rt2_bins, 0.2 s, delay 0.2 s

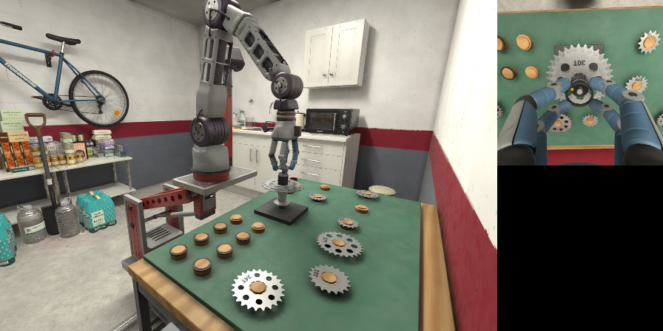R 653 -13 178, 0 0 -100, 0 100 0, 25, tips 19 -21 146, 18 20 146, -18 21 146, -18 -21 146. Camera 994 -657 359, -59 77 -24, 80 61 1

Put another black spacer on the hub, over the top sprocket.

0 128 128 122 128 128 128 211 128 128 128 128 128 128 128 128 128 128 128 128
